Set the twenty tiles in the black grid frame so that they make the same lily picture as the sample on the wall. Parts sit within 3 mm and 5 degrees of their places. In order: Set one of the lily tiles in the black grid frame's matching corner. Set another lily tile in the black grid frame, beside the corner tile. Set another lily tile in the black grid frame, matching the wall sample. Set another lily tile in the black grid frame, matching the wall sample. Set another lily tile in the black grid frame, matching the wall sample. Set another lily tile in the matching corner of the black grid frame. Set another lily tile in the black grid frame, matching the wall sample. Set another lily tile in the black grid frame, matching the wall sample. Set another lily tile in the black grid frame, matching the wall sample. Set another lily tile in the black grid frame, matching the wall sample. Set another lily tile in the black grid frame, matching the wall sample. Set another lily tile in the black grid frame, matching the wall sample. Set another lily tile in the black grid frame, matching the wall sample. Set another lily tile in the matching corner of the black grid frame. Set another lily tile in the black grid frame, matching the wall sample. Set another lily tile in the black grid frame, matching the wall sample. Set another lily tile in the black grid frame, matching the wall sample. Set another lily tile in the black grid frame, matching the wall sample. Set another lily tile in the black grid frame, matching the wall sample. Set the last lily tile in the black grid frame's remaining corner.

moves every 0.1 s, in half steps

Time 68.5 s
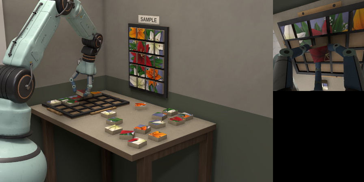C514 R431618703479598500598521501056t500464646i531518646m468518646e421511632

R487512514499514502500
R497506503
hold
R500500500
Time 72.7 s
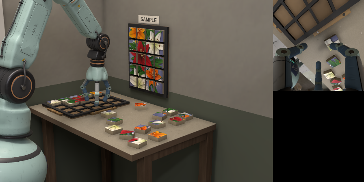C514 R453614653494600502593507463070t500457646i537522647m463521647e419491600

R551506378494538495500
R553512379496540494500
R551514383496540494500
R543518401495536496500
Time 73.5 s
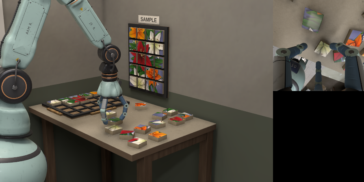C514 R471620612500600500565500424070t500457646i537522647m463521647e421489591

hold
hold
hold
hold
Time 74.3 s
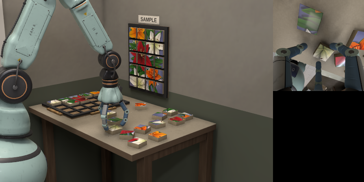C514 R471627612500600500564500423070t500457646i537522647m463521647e426491593

R500520500t500512500i489494500m510494500
R500512500t500512500m510494500
Rt500503500i495497499m505497499
Rt500502499i493497498m507497498
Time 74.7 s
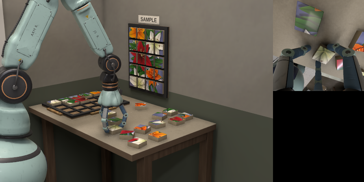C514 R471629612500600500564500423053t500467646i531517647m469517647e428493594

hold
Ri493497498
Rm507498498
hold
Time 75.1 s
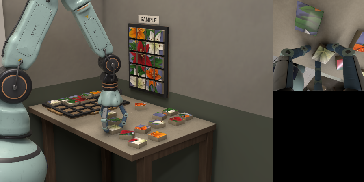C514 R471629612500600500564500423051t500468646i531515646m469516646e428493594

hold
R500494500
R499482502500498500500
R493460510500494500500
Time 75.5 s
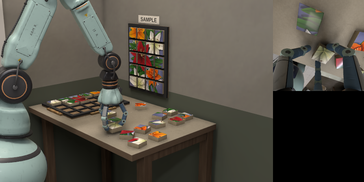C514 R471627613500600500565500424051t500468646i531515646m469515646e427492594

R482444525502488501500
R460448559504472500500
R440464587507458499500
R430480600507452499500
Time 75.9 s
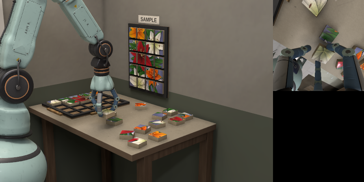C514 R461617627501600503581501442051t500468646i531515646m469515646e416487591

R425486602507448499500
R419490600510444498500
R415494595511442496500
R411496589509442495500
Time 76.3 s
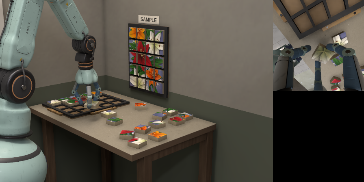C514 R445615646502600509597500475051t500468646i531515646m469515646e412487593

R406498587509440495500
R401502587510434493500
R402506585510434493500
R402510585509432491500
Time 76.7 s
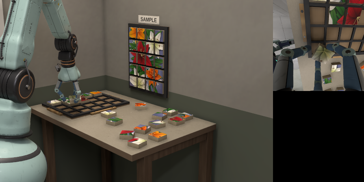C514 R422615667502599516596493527051t500468646i531515646m469515646e409488599

R405514582509432491500
R418520570508442493500
R438522555508454493500
R463520534504470495500
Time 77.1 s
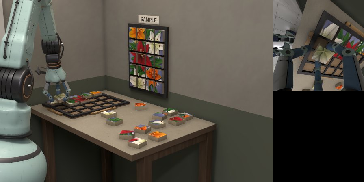C514 R406619681502598521577485562051t500468646i531515646m469515646e406491609

R483514512503486499500
R495508502
hold
hold
hold
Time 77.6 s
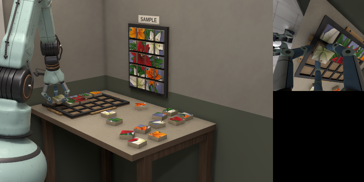C514 R405620682501598522575485565051t500468646i531515646m469515646e406492612

hold
hold
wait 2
R504512502501502498500
R503524503502504496500
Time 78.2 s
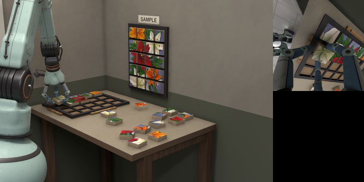C514 R405622682502597522575484564051t500468646i531515646m469515646e406493613

R501526503
R500520500
R500514500
R500508500
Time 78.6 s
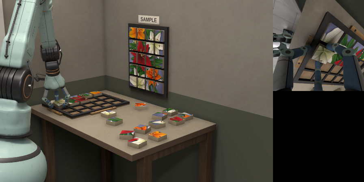C514 R405626682503597523576483563051t500468646i531515646m469515646e406495616

R500506496
R500504491
R502504495495498506500
R503504497490498513500
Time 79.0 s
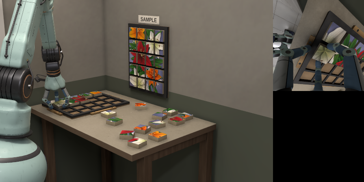C514 R405627681500598520576487564051t500468646i533516647m471516645e407495617

R502502501t500498500i495500499m502500500
Rt500493501i499503500m496503501
R498504499499500502500t500490501i503505500m493505501
Ri503505500m492505501
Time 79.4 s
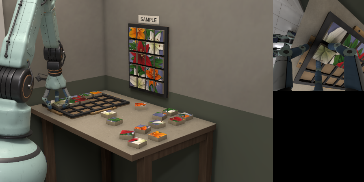C514 R405627681497598518576490564059t500461646i535519647m470517645e408495617

Ri503504500m491505502
Ri502503500m490506502
R500502500i502503500m492505501
Rm498501500
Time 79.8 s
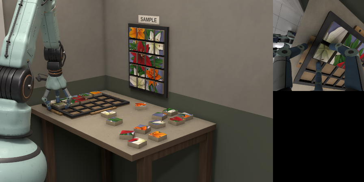C514 R405627681497598518576490564070t500458647i536522646m461523647e408495617

Rm502499500
hold
Ri503500500
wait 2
R500494500
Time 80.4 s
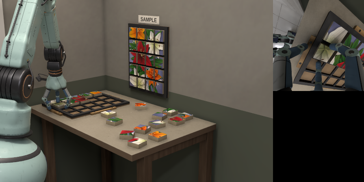C514 R405627681497598518576490564068t500458647i536522646m463522647e408495617

R503484499500502500500t500498500i504501501m499500500
R516464494499508502500i502500500
R537450486496514505500i500500501
R572456471493520506500i499499500
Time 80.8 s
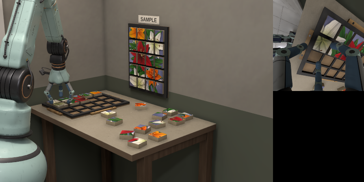C514 R411619679496599517581493558071t500457646i539522647m462521647e408492612

R602470459490526507500
R616482454490524508500
R621488452490520507500
R624492451489516504500
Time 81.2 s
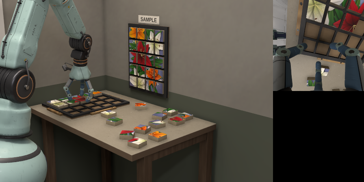C514 R437615668493599511590502544071t500457646i538522647m462521647e414491605

R624492451489510504500
R621494452489504504500
R624498451488502501500
R623500453488498501500
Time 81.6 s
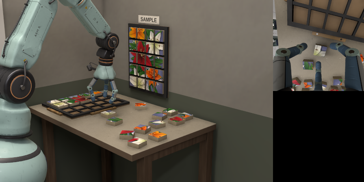C514 R463614658490599504591508541071t500457646i538522647m462521647e424494605

R624500451490494502500
R623502453492492503500
R624504451490490502500
R621504452490486502500
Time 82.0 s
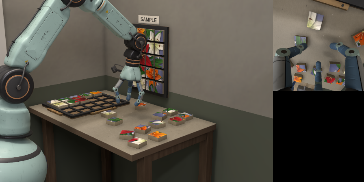C514 R490614647486599497588514546071t500457646i538522647m462521647e437502607

R621506452493484501500
R620508454493484501500
R618510453492484503500
R613512455494484504500
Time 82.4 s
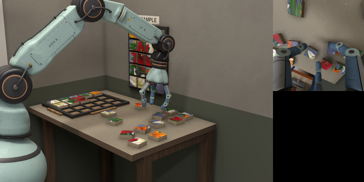C514 R516615637484598490581519556071t500457646i538522647m462521647e453515607

R602516459494484504500
R580518468495486502500
R561518477497490501500
R537516486498494499500
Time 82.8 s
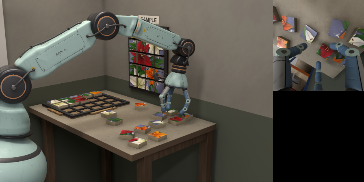C514 R533619630482597486575523562071t500457646i538522647m462521647e466531607

R516514494
hold
R502502501500500500500
hold
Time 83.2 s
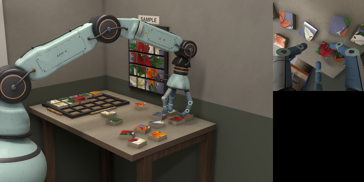C514 R534620630483597486575523562071t500457646i538522647m462521647e468534607

hold
hold
R500518500500502500500
R500536500500506500500
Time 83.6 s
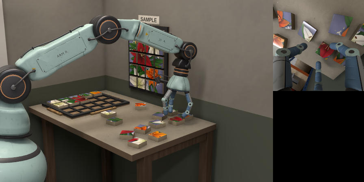C514 R534623630482597486576523562071t500457646i538522647m462521647e468535607

R500538500
R500530500t500506500i494497500m506497500
R500520500t500512500i489494500m511494500
R500512500t500512500i489494500
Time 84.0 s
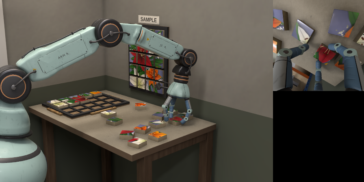C514 R534628630482597486576523560057t500464647i532518647m468518647e469538607

Rt500503500i496498499m505498499
R500502500t500502499i493497498m507497498
Rt500501499
Rm507497498
Ri493498498
